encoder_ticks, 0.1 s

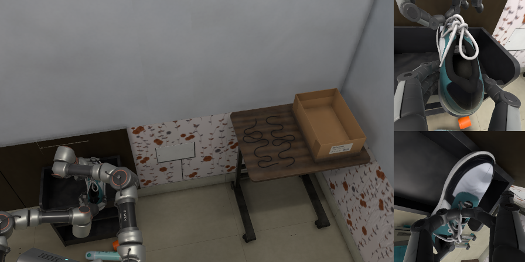R joints 105 17 -109 77 94 -90 125, 709 -188 531, 10 -28 -95, 37 -88 30, 0, tips 0 -8 129, 23 86 142, 0 10 131, -23 86 142. L joints 98 -8 -110 92 -153 68 14, 603 -184 470, 84 -34 -43, -38 -93 -1, 75, tips 0 48 145, 23 -42 147, 0 -44 147, -23 -47 147. Torso joints 188. Base. Camera -541 -318 2212, 60 -22 -77, -36 -93 -2
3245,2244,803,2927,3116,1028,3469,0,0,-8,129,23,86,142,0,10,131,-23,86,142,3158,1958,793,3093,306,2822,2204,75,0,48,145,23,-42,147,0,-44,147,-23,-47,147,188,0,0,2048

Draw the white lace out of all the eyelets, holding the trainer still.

3248,2243,805,2927,3118,1024,3469,0,0,-5,127,23,90,138,0,4,128,-23,90,138,3158,1958,792,3091,307,2821,2204,60,0,24,142,23,-27,145,0,-29,145,-23,-35,147,188,0,0,2048
